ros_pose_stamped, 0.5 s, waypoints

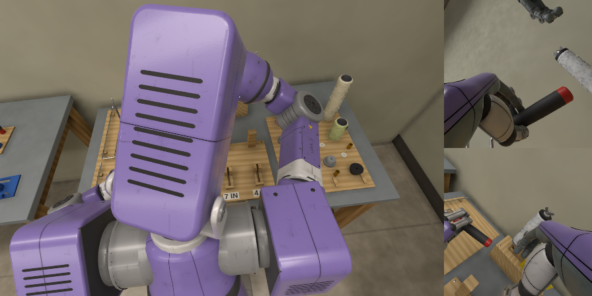R 539 -18 345, 0 0 -100, 96 28 0, 56, tips 15 12 124, 24 82 126, 6 83 125, -10 40 66. L 576 149 244, 88 24 -40, -40 -6 -92, 20, tips 15 -29 124, 23 -64 125, 7 -64 124, -10 -43 56. Base. Camera -21 -78 861, 55 -1 -84, -10 -99 -6
right_pose: {position: {x: 0.5393, y: -0.0178, z: 0.3452}, orientation: {x: -0.600, y: -0.800, z: 0.001, w: 0.000}}
right_gripper: {position: 0.0555}
right_thumb: {thumb_x: 0.0151, thumb_y: 0.0117, thumb_z: 0.1244}
right_index: {index_x: 0.0238, index_y: 0.0818, index_z: 0.1256}
right_middle: {middle_x: 0.0060, middle_y: 0.0826, middle_z: 0.1254}
right_ring: {ring_x: -0.0101, ring_y: 0.0401, ring_z: 0.0664}
left_pose: {position: {x: 0.5756, y: 0.1492, z: 0.2441}, orientation: {x: -0.652, y: 0.524, z: -0.322, w: 0.444}}
left_gripper: {position: 0.0198}
left_thumb: {thumb_x: 0.0149, thumb_y: -0.0290, thumb_z: 0.1241}
left_index: {index_x: 0.0233, index_y: -0.0635, index_z: 0.1251}
left_middle: {middle_x: 0.0072, middle_y: -0.0641, middle_z: 0.1243}
left_ring: {ring_x: -0.0101, ring_y: -0.0426, ring_z: 0.0561}
base: {forward: 0.0000, left: 0.0000, turn_left: 0.000}

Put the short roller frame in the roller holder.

right_pose: {position: {x: 0.5642, y: 0.0778, z: 0.3526}, orientation: {x: -0.589, y: -0.808, z: -0.003, w: 0.000}}
right_gripper: {position: 0.0557}
right_thumb: {thumb_x: 0.0152, thumb_y: 0.0114, thumb_z: 0.1244}
right_index: {index_x: 0.0238, index_y: 0.0819, index_z: 0.1256}
right_middle: {middle_x: 0.0060, middle_y: 0.0828, middle_z: 0.1254}
right_ring: {ring_x: -0.0101, ring_y: 0.0401, ring_z: 0.0665}
left_pose: {position: {x: 0.5490, y: 0.1198, z: 0.3089}, orientation: {x: -0.576, y: 0.416, z: -0.411, w: 0.571}}
left_gripper: {position: 0.0050}
left_thumb: {thumb_x: 0.0182, thumb_y: -0.0591, thumb_z: 0.1119}
left_index: {index_x: 0.0218, index_y: -0.0485, index_z: 0.1192}
left_middle: {middle_x: 0.0060, middle_y: -0.0508, middle_z: 0.1187}
left_ring: {ring_x: -0.0101, ring_y: -0.0426, ring_z: 0.0560}
